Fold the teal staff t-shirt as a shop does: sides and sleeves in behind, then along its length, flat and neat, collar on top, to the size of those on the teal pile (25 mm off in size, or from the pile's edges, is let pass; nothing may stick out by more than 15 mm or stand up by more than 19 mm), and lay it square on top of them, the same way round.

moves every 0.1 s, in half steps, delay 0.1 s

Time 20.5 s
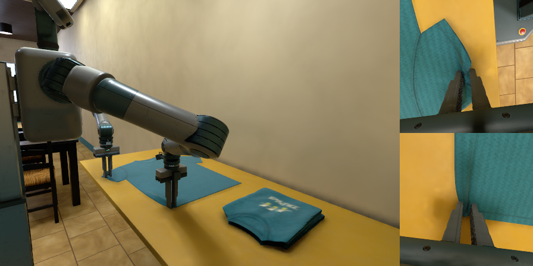C511 R476623467500600500578500563010e506529393 L376623543500600500422500437009e332524608

R506504503500500500495 L507502505500500500495
R507504505500500500495 L507502505500500498495
R506504503 L507502505
hold
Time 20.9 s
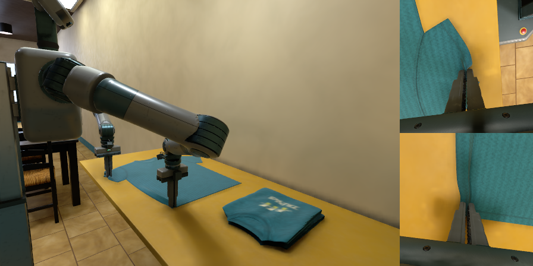C511 R476623468500600500577500564005e507529394 L377623544500600500422500437004e332523609

R504504499
R502504500500500500490 L500502502500500500490
hold
L500504500
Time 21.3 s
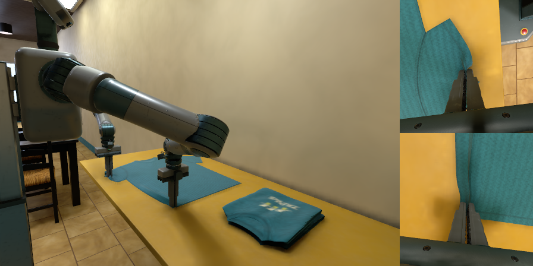C511 R477623469500600500577500564004e507529394 L377623545500600500422500437003e332523609

hold
hold
R502496500497500504500 L502478502498500502500
R502488500495500507500 L504454503497500504500
R504480501491500511500 L509434507495500507500e510448511
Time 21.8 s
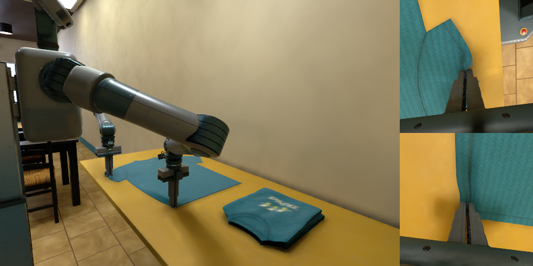C511 R477623469498600499577502564004e507529394 L378620545499600499422499437003e332521609

R504476501491500511500 L511430509495500509500e510440515
R506474503491500511500 L518430514495500509500e512440513
R504474503491500511500 L522432517493500509500e510440511
R507476507489502512500 L527434523493500509500e509442509
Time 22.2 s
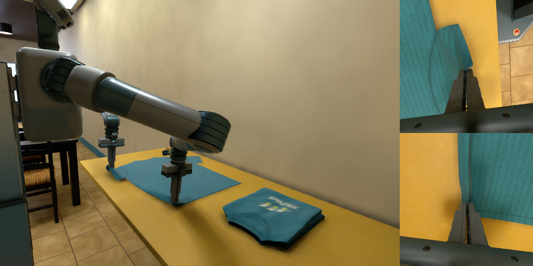C511 R478619469492599494577510563004e508526396 L381608547495600496423493437003e333512611

R509478509489500512500 L532438528493500507500e509442507
R512480511489500510500 L538442531493500507500
R513480510491500509500 L543446535493500507500
R513480510491500511500 L547450538495500509500
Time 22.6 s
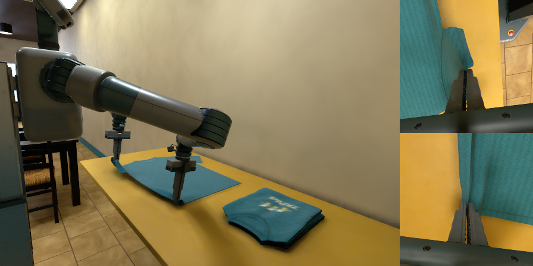C511 R480615471485598488576519562004e509524400 L387599553490599491423487437003e335502612

R516482512491500511500 L550454542495500509500
R516484514491500511500 L552460543495500509500
R518486516491500511500e505490538 L556464545495500507500
R518488516489500512500 L559470547495500507500
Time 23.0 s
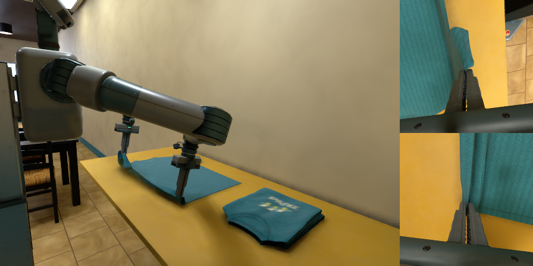C511 R483613473479596483574527561004e510523404 L396591560485598488424481438003e339497612

R518490516489500512500 L561474548495500507500
R518490516491500509500 L561480552495500507500
R520492515491500509500 L561486552495500507500e550494495
R520494515491500509500 L563492552495500507500e554498493
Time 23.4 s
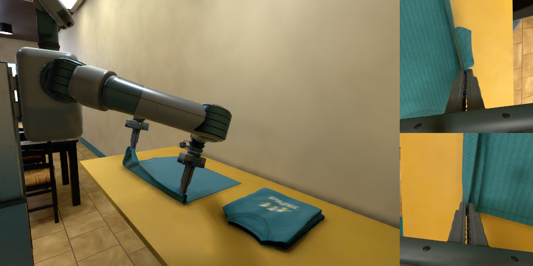C511 R487611476473594478572535559004e510522410 L407588569481597485425476438003e345495611

R520496515491500511500 L563498552495500507500e559500490
R518498516491500511500 L563504552495500507500
R518500514491500511500 L557508549495500507500
R512500511 L541508533
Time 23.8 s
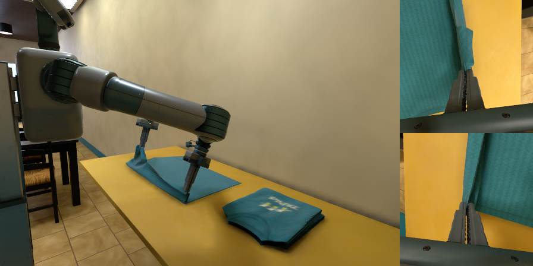C511 R490611479466590473570543557004e510523417 L418588578477595481426470439003e355496609

hold
hold
hold
hold
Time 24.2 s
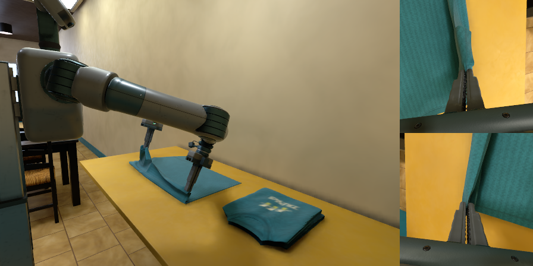C511 R491611480465589472569545557004e510523418 L421589580476595481426469440003e357496609

hold
hold
hold
L498498498498500500500
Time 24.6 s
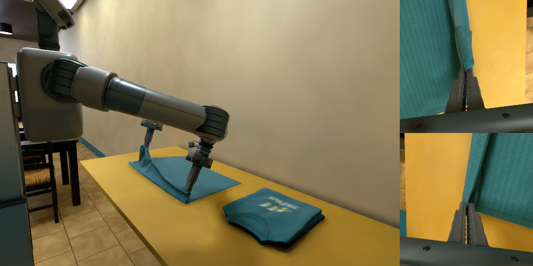C511 R491611480465589472569545557004e510523418 L421589580476595481426469440003e358497609

hold
hold
hold
hold
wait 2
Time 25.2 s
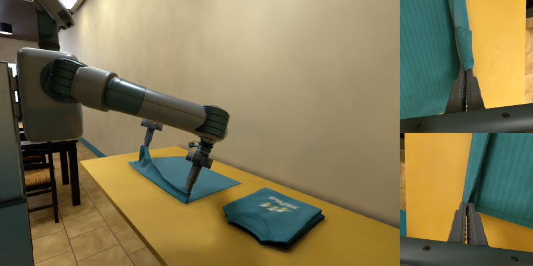C511 R491611480465589472569545557004e510523418 L421589580476595480426469440003e357497609

hold
R504500503497500504500 L518506514498500502500
R511504509493500507500 L536516531497500506500
R516506514489500512500 L552526541495500507500
R518508514489500512500 L554534545495500509500
R516508514491500511500 L552538541495500507500
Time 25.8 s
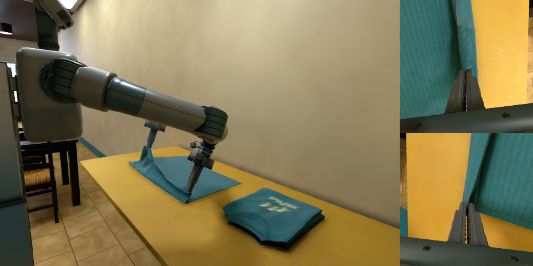C511 R493612482461586468567550555004e509525424 L427592585473594477428465441003e366501606

R513508510491500509500 L545540538495502507500
R511510509491498509500 L541544533495502507500
R511512509491498509500 L536548531497500506500
R511514509491500511500 L534554528497500506500
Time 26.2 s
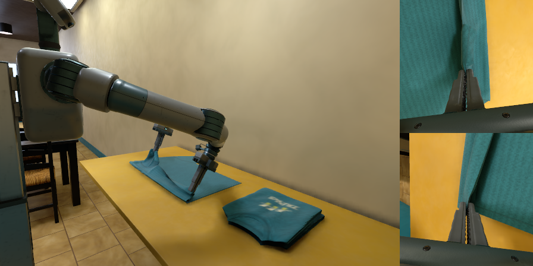C511 R496614484456582464563557552004e507528432 L435599592469591474429459443003e378508600

R509514507491500511500 L529556524497500506500
R505514505493500509500 L523560519497500504500
R503516504495500505500 L516560514
R502516502 L510562511500500502500
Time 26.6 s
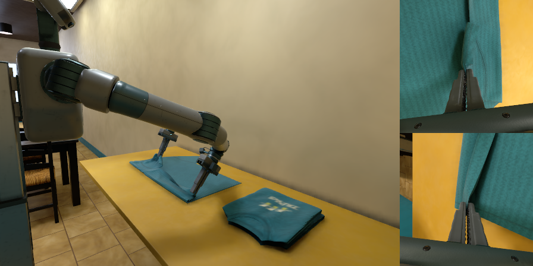C511 R498617485450577460560564549004e505531438 L440610596465589471431455443003e388517592

R500514500 L505558505
R500510500 L502542502
hold
hold
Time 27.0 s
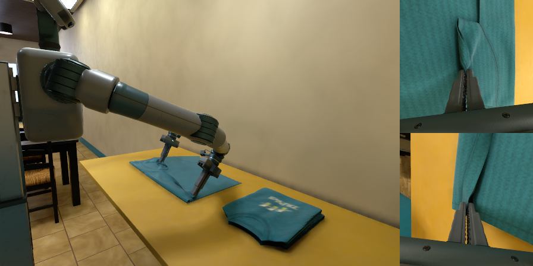C511 R498619486450577460560564548004e504532440 L442619597465589471431454444003e393524587

hold
hold
hold
hold
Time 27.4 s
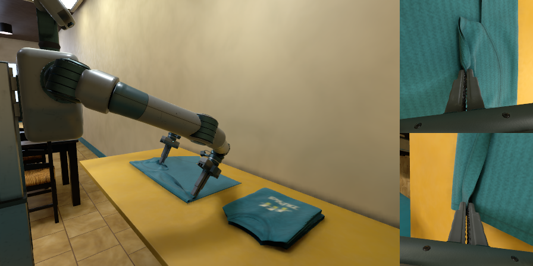C511 R498619486450577460560564548004e504532440 L442619598465589471431454443003e393524587

L496496497
hold
hold
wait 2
R498494498500500500514 L498496498500500498515
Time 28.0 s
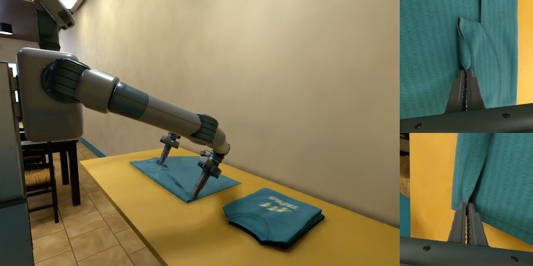C511 R498619486450577460560564548004e504532440 L442619597465589471431454443003e393524588

R500492500502500498520 L500496500500500498521
R502492502503500496500 L500494502502500498500
R503494504 L502494502502500498500
R504494503505500493500 L504496503503500496500
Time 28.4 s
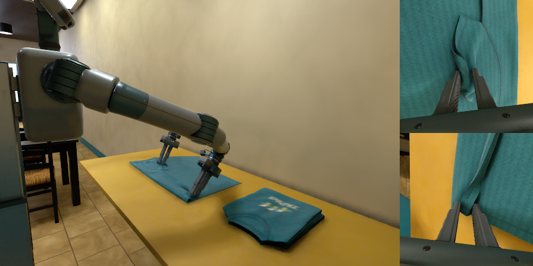C511 R499619486451578461561563549024e504531439 L442619598466589471431455443024e392523588

R507496505507500493500 L505498505505500495500
R509496507509500491500 L507498507507500493500
R511498509509500489500 L511498509507500491500
R512500511510500487500 L514498512509500489500
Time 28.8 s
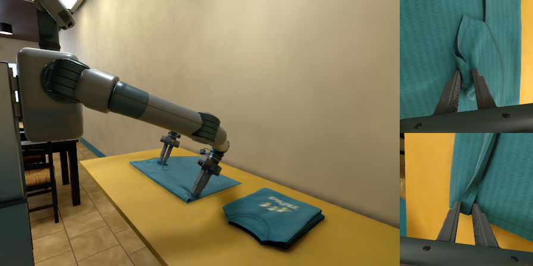C511 R500618487455581464563558552024e505530437 L444619599468591474430459442024e391522589

R514502512510500487500 L516500512509500489500
R509500509509500491500
L504498503
R500498500502500498500
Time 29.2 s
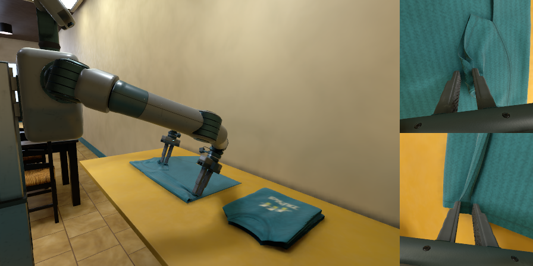C511 R502619489461586468567551554024e506528434 L446619601473594478428465441024e390521590

hold
hold
hold
R505500505507500493500 L503500506505500493500
R512502511512500484500 L510502513510500487500
